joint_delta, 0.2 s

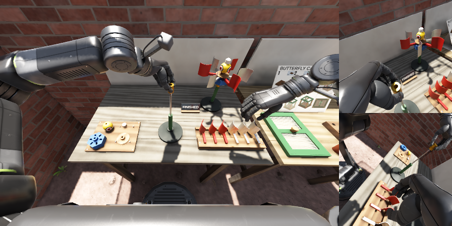R joints 69 81 -58 106 123 -85 -63, 345 -337 253, 0 0 -100, 1 100 0, 34, tips 15 22 124, 21 72 125, 4 71 125, -12 72 122, -28 74 109. L joints 100 37 -82 118 71 -65 85, 428 -7 341, -4 -43 -90, -98 19 -4, 16, tips 16 -30 124, 22 -61 126, 4 -62 125, -13 -55 122, -28 -58 110. Torso joints 375. Base. Head 0 50. Camera 70 -2 613, 64 0 -77, 0 -100 0

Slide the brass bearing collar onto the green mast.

R500500500500500500500499t500500500i500499500m500500500r500501500l500500500 L491501495504487504505485t502485496i499510497m500506498r500499500l500500500 B500500500
